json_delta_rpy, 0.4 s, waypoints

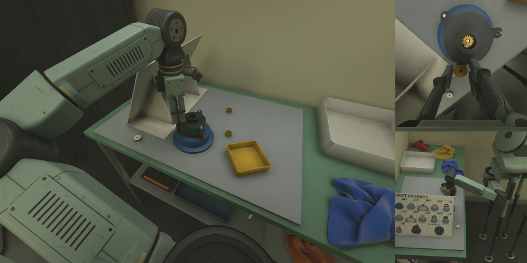R 601 218 131, 0 0 -100, -81 -59 0, 31. Base. Head 18 45. Camera 233 25 459, 67 22 -71, 31 -95 0

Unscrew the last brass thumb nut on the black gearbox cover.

{"arm": {"position": {"x": 1.1, "y": -0.2, "z": -0.9}, "rotation": {"roll": 0.1, "pitch": 0.0, "yaw": -55.9}, "grip": 0.25}, "base": {"forward": 0.0, "left": 0.2, "turn_left": 0.0}, "head": {"pan": -0.1, "tilt": 0.0}}
